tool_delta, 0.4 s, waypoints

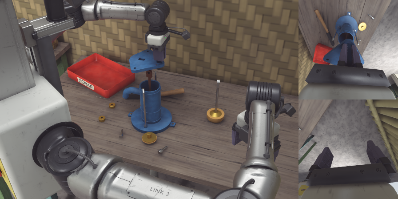R 244 725 700, 0 100 0, 61 0 -80, 94. L 9 747 1215, 2 100 -1, -38 0 -93, 10. Base. Camera 1083, -3 62 79, 100 4 0

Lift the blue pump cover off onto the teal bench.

R500499501 L363510533500499500490 B500500500
